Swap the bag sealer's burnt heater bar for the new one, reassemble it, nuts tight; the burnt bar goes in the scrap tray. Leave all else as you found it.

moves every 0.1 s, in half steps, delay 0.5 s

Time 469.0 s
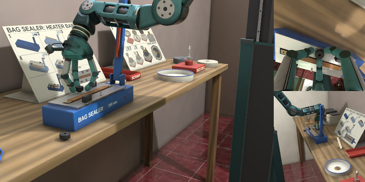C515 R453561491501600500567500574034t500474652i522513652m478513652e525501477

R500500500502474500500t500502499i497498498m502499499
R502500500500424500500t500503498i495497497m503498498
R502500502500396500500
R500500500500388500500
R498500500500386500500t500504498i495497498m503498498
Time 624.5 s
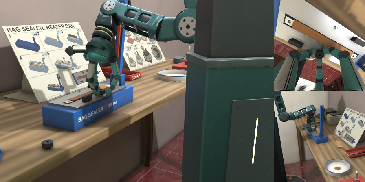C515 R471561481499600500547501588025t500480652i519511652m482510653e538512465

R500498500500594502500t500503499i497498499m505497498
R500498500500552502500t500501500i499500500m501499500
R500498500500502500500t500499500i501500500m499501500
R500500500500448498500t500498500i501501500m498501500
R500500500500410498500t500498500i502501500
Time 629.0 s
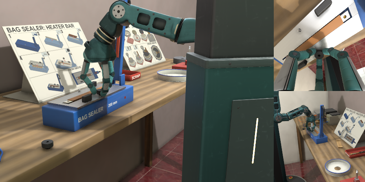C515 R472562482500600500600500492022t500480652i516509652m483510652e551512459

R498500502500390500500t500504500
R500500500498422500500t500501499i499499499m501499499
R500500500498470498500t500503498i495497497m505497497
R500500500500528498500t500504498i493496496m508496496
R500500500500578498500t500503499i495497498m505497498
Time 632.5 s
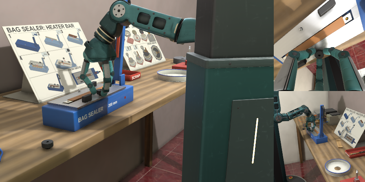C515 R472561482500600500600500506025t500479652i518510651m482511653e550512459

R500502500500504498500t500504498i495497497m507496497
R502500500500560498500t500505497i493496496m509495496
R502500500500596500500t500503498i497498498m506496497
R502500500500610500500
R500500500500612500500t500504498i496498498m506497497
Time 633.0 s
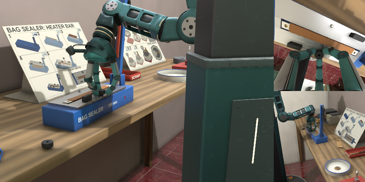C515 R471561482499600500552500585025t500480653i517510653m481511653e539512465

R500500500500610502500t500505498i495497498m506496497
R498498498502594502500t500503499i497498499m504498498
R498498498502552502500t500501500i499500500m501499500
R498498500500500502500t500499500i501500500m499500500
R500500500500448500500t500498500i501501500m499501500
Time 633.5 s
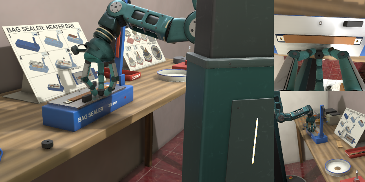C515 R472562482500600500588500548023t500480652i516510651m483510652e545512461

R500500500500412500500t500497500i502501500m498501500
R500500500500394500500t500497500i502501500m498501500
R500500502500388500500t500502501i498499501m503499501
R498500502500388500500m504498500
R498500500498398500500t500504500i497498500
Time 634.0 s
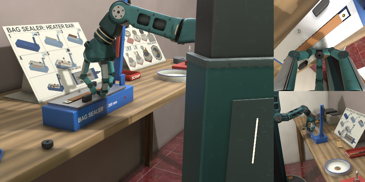C515 R472562482500600500600500491024t500480652i517510652m482510652e551512459

R498498500498436498500t500502499i498499499m503498499
Rt500504498i494496497m507496497
R500500500t500506497i492495496m510494495
hold
Rt500503499i495497498m507496497
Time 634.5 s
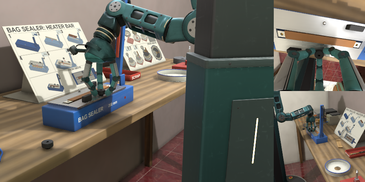C515 R472562482499600501568500573025t500478653i518510653m482510653e542512463

R500500500500504500500m507496497
R500500500500516500500i494497497m507496496
R500500500500554500500
R500500500502590500500
R500500500502608500500
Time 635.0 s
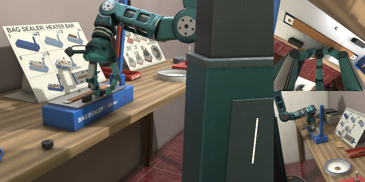C515 R471562482500600500545500589022t500481652i517510652m483510653e537511466

R500500500500610502500t500504498i494497497m508495496
R500498500500608502500t500505498i493496497m509495496
R500498500500598502500t500504499i494497498m507496497
R498498500500560502500t500501499i498499499m502499499
R500498500500514502500t500499500i501500500m499500500
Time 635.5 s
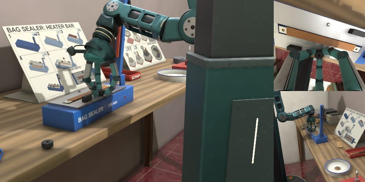C515 R471562482501600500574499567022t500480652i516509652m483510652e542512463

R500500500500458500500t500498500i501501500m499501500
R500500500500416498500t500498500i501501499m499501499
R500500500500396500500t500497500i502501500m498501500
R500500500500390500500t500499500i498499500m502499500
R498500500500388500500t500501500i498499500m502499500
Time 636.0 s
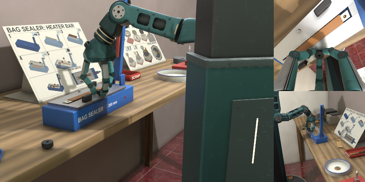C515 R472562482500600500599500488023t500480652i517510652m483510652e551512459

R498500500500394500500t500506498i494497497m507496497
R500500500498432500500t500503500i501500500m503498500
R500500500498482498500m500500501
R500500500500538498500t500501500i496498499m504498498
R500500500500584498500t500503498i493496497m507496496
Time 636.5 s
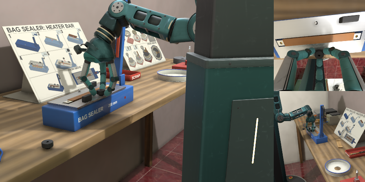C515 R472562482500600501584500554028t500477652i518511652m481511652e545512461

R502500500500608500500i495497498
R500500500500612502500i495497498
R500500500502610502500t500504499i494497498m507496497
R500498498502604502500t500505498i493496497m508495496
R498498498500570502500t500506498m509495496
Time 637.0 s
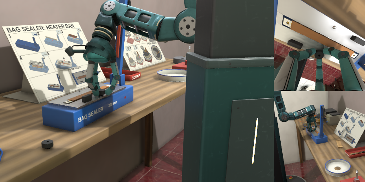C515 R471561482499600500551500586025t500479652i518510652m482511653e539512465

R498498500500530502500
R498498500t500505498i492496496
hold
R498498500500500500500t500504498i493496497m508495496
Rt500502500i497498499m503498499
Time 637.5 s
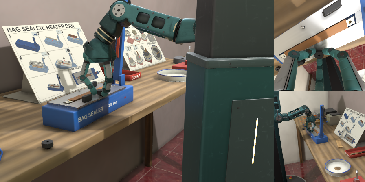C515 R472562482501600501600499499022t500480652i516509652m483510652e550512459

Rt500499500i501500500m499500500
Rt500499500
Rt500498500i501501500m499501500
Rt500497500i502501500m498501500
Rt500495500i504502500m496502500
Ri505503500m496502500
hold
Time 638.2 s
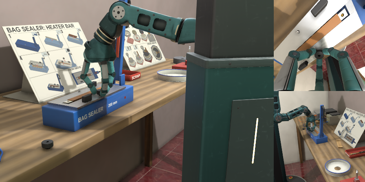C515 R472562482500600501599500485023t500480652i517510652m482510652e551512459

Rt500498501
hold
hold
R502480498
R499462494500498500500
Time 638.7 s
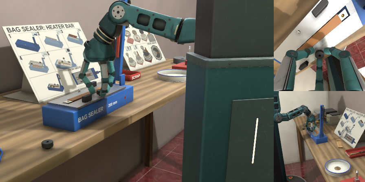C515 R471561482500600501599500486033t500475652i521512652m478513653e551512459

R488464476500486500500
R478478451500472500500
R471488434500464500500
R467492424498462500500
R464492419498460500500
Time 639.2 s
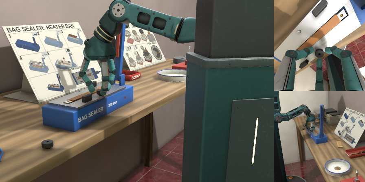C515 R472559482500600501599500486037t500473653i523513652m477513653e551512459

R463492415500462500500
R463494413500462500500
R465500413500462500500
R466508417498462498500
R467518422498462500500
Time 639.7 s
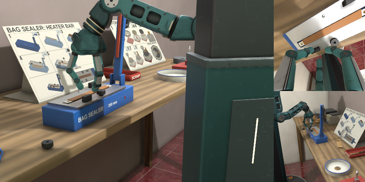C515 R465554467499600501599500513037t500473653i523513652m477513653e547512460

R469528426498462500500
R472534430498462500500
R472540432498462500500
R473544434498464500500
R477548445498470500500
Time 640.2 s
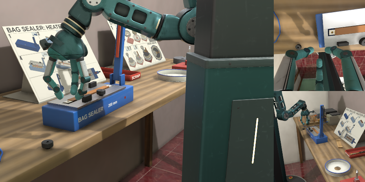C515 R455554444500600501588499547037t500473653i523513652m477513653e536511459

R483546458498478500500
R492530479498488500500
R499510494
hold
hold
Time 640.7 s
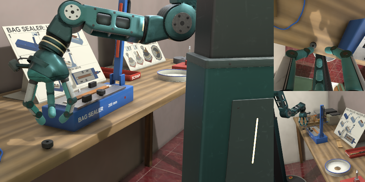C515 R448563427500600501570499572037t500473653i523513652m477513653e524509455

hold
hold
hold
R500518500
R500534500
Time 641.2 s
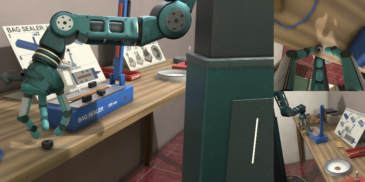C515 R446570422500600500562500579037t500473653i523513652m477513653e520507453

R500538498
R500530498
R500518500
hold
hold
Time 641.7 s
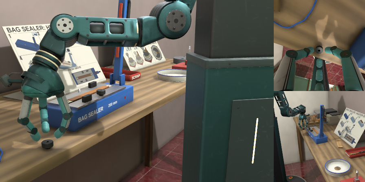C515 R446572422500600500562500579037t500473653i523513652m477513653e520507453

Rt500503500i498499500m503498500
Rt500506500i496498500m505497500
hold
Rt500506500i496498500m505497500
Rt500504500i496498500m504498500
Ri496498500
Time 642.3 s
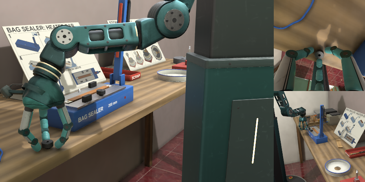C515 R446578422500600500562500579037t500473653i523513652m477513653e519507452

Rt500504498i496498498m505497497
Rt500508496i491495495m510494494
Rt500511495i487493493m514492492
Rt500510495
hold
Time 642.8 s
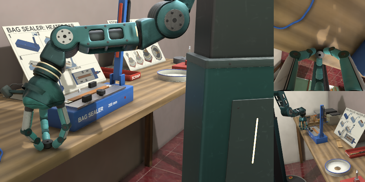C515 R446578422500600500562500579024t500480653i519511652m483510653e519507452

R500496500
R500490500
R500486500
R500486500
R500490500
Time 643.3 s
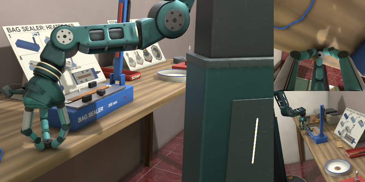C515 R446578422500600500562500579021t500482652i517510652m484509652e519507452

hold
hold
R499482504
R498462514500496502500
R499450543500490502500
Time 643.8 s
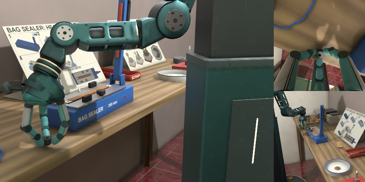C515 R446575422500600500562500579021t500482652i517510652m484509652e520507452

R500448571500484500500
R503448589500480498500
R508448594500478498500
R508450598502476500500
R508454598502476500500
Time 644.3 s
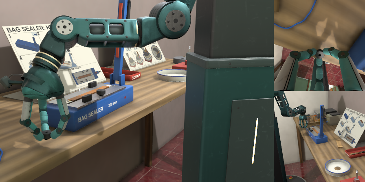C515 R446572422500600500562500579021t500482652i517510652m484509652e520508453

R505466603502476498500
R501480605502476498500
R500498608502476500500
R504510609502476500500
R512512607502474498500
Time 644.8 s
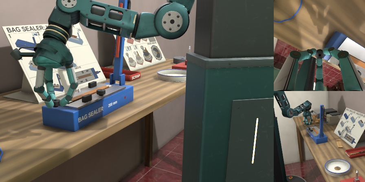C515 R447557445499600500546501589021t500482652i517510652m484509652e521508460

R521512602500472498500
R524516581500476498500
R522518557500482498500
R513512528502488498500
hold
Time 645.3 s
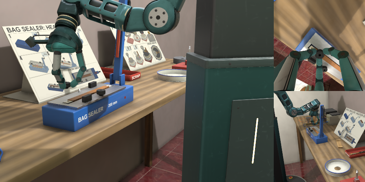C515 R448553473498600500525500597021t500482652i517510652m484509652e516505470

R500500500
hold
hold
hold
hold
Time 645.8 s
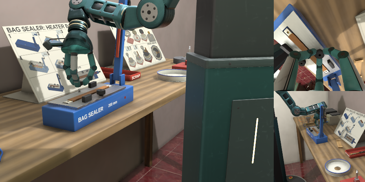C515 R453557491499600499506501600021t500482652i517510652m484509652e513503478

R500506500
R500512500500502500500
R500512500
R500512500
R500510500t500509496i487492493m512493494
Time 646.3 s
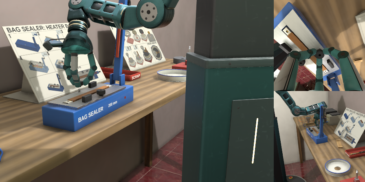C515 R453557491500600500506500600021t500482652i517510652m484509652e512503478

R500510500
hold
hold
hold
hold
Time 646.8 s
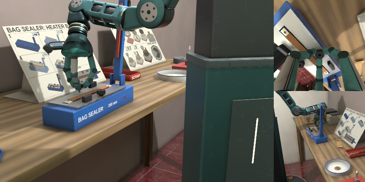C515 R453559491500600500507500600021t500482652i517510652m484509652e513503478

hold
R498502502500536502500t500508497i490494495m511494495
R498502502500574502500t500507497i491494495m509494495
R498502502500592500500t500507497i492495496m509495496
R498502502500594500500t500506497i492495496m508495496
R498502502500594500500i493495497
R498502500500594502500i493496497m507495497
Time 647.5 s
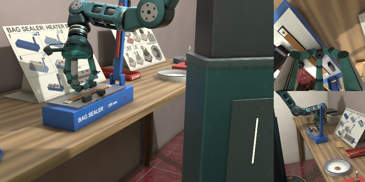C515 R453561491500600500507500600021t500482652i517510651m484509652e513503478

R500502500502594502500t500506498
R500502502502594502500m507495497
R500502502500594500500m507495497
R500502500500586500500t500504499i495497498m505496498
R500500500502552502500t500502499i498499499m502499499
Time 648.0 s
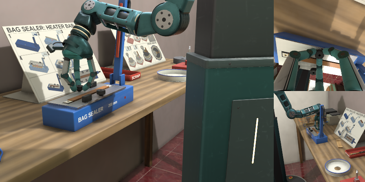C515 R453561491500600500574500568021t500481652i517510651m484509652e524508473

R500500502502510502500t500499500i501500500m499500500
R500502502500456500500t500498500m499501500
R500502502500414498500t500498500i501501500m499501500
R500500500500396500500t500498500i502501500m498501500
R498498500500392500500t500497500i504502500m496502500
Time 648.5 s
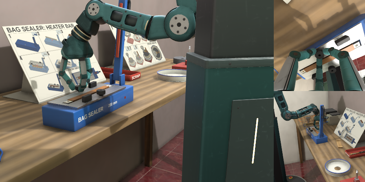C515 R453561491500600500600499498022t500481652i517510651m484510652e531510466

R498498500500390500500i502501500
R498498500498390500500t500503500i499499501m503498500
R500500502498392500500t500505500
R498500502500400500500t500505500i497498501
R498500500500438498500t500501500i498499500m501499500
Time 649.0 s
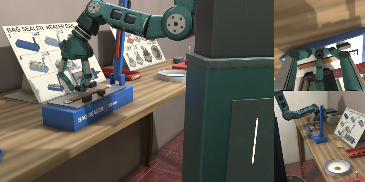C515 R453561491500600501594499534027t500478652i519511652m481511652e529510469

R500500500500488498500t500504498i496498498m505497498
R500500502500544500500t500506497i494496496m508495496
R500500502500586500500t500503498i497498498m505497497
R500498500500606500500t500503499
R500498500500610500500t500504498i497498498m506497497
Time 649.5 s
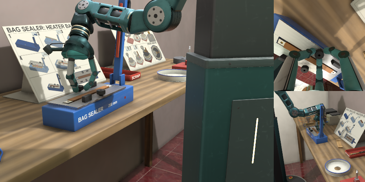C515 R453561491499600500525500597026t500479653i519511653m482510653e516504477

R500498500500608502500t500505498i496498498m507496497
R500498500500608502500t500506498i495497498
R502498500502608502500m508495496
R500498500502600502500t500504498i496498498m506496497
R500498498500560502500t500501499i499499499m502499499
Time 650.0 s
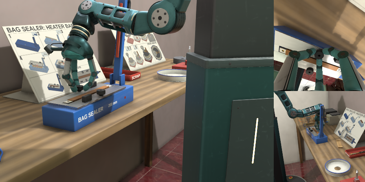C515 R453561491500600500563500578023t500480652i517510651m483510652e522507474

R500498500500512500500t500499500i501500500m499500500
R500498500500458500500t500498500i501501500m499501500
R500500500500414500500t500498500i501501500m498501500
R500502500500394500500t500497500i502501500m498501500
R500500500500392500500t500497500i503502500m497502500
